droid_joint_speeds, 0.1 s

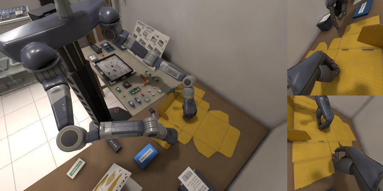R joints 28 68 -87 65 71 -51 -2, 604 -87 66, -8 -3 -100, 77 63 -9, 0, tips 33 78 94, 29 110 121, 5 40 64, -10 37 59, -22 37 55. L joints 20 54 -50 41 68 -59 -55, 643 133 16, 1 -1 -100, -57 82 -1, 0, tips 13 -46 122, 22 -46 124, 5 -49 124, -12 -51 122, -28 -53 109. Torso joints 603. Base. Camera 648 -390 805, -32 53 -78, 87 50 -2

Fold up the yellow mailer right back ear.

[0.22, -0.34, 0.01, 0.05, -0.39, 0.61, 0.33, 1.00, 0.000, 0.000, 0.000, 0.000, 0.000, 0.000, 0.000, 0.000, 0.000, 0.000, 0.000, 0.000, 0.000, 0.000, 0.000, 0.00, 0.00, 0.00, 0.00, 0.00, 0.00, 0.00, 1.00, 0.000, 0.000, 0.000, 0.000, 0.000, 0.000, 0.000, 0.000, 0.000, 0.000, 0.000, 0.000, 0.000, 0.000, 0.000, 0.001, 0.000, 0.000, 0.00]
